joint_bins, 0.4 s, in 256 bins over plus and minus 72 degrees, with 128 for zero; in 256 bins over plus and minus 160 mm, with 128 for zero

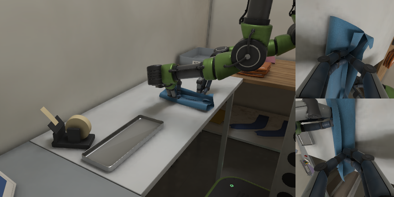R joints -24 -19 95 83 -61 81, 312 66 50, 4 60 -80, -5 -79 -61, 0, tips 0 -5 145, 12 4 146, -12 4 147. L joints 11 -6 81 73 -94 74, 407 97 27, 3 -57 -82, 5 -82 57, 0, tips 0 8 146, 12 -2 147, -12 -2 146. Torso joints 727. Base. Camera -139 1041 470, 56 -73 -39, -79 -61 1

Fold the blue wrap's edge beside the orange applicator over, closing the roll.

118 132 124 121 139 134 0 128 136 124 128 123 125 128 121 125 128 128 128 128 128 128 0 128 128 128 128 128 128 128 128 128 128 128 128 128
